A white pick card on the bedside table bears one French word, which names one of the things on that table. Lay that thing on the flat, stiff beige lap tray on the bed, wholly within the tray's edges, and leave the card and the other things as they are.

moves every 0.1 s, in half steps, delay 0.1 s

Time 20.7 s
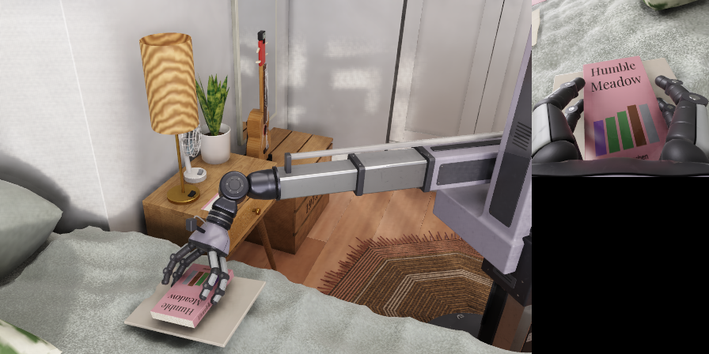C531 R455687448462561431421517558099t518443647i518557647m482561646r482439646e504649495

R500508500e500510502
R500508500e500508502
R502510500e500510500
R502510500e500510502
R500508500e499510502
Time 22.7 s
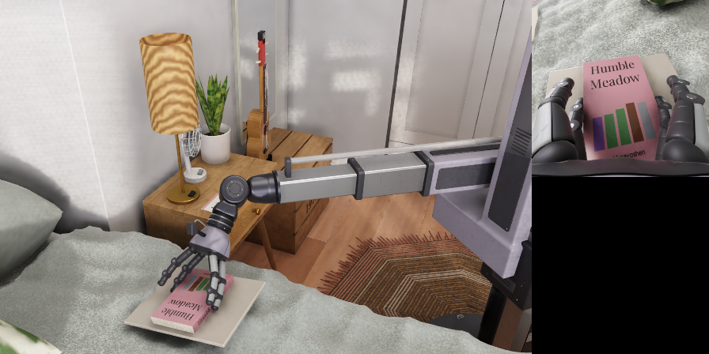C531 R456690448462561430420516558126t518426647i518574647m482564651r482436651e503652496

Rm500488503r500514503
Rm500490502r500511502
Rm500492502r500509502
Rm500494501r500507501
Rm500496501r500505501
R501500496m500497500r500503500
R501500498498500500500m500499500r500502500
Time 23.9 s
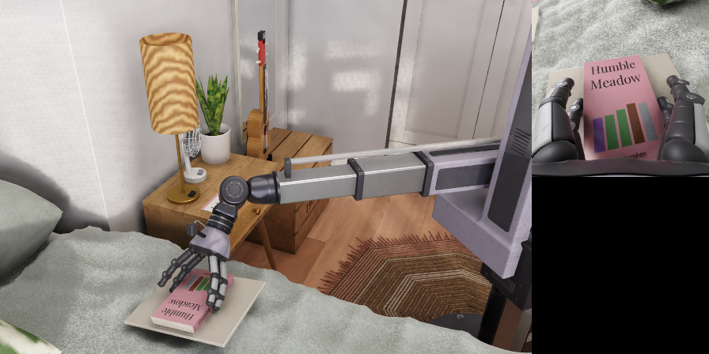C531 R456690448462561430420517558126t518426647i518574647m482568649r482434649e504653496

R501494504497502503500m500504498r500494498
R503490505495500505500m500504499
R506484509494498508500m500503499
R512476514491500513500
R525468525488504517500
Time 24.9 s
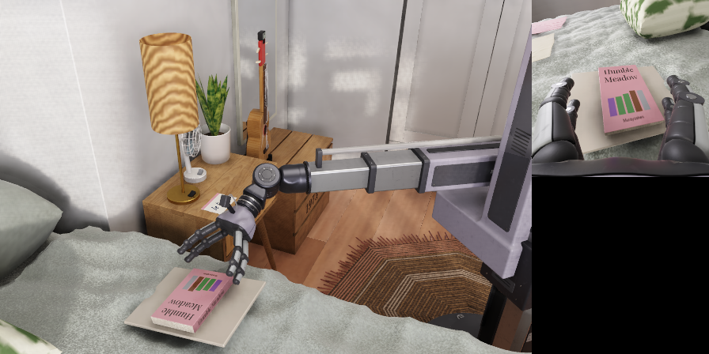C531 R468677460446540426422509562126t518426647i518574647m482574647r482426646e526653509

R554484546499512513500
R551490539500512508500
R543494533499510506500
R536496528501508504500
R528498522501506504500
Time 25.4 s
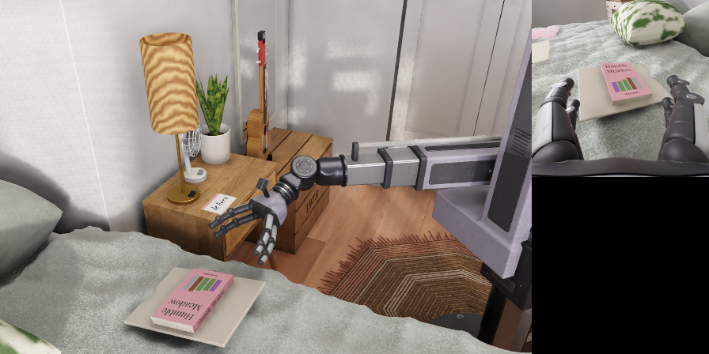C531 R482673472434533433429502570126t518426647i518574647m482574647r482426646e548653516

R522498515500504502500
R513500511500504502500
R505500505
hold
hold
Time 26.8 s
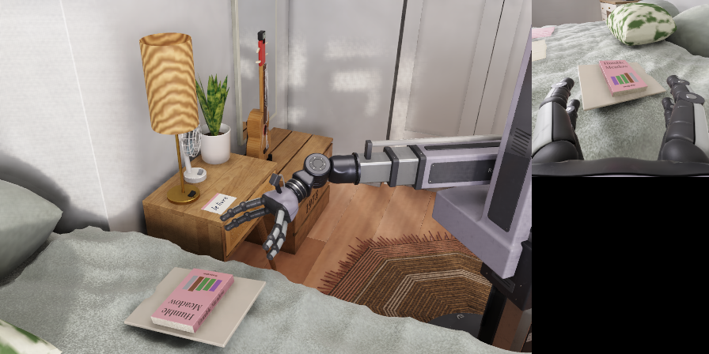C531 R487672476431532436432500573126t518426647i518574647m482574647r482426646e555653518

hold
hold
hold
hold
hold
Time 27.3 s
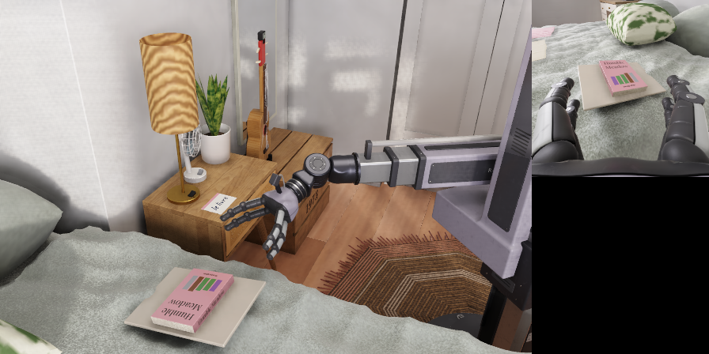C531 R487672476431532436432500573126t518426647i518574647m482574647r482426646e555653518

done
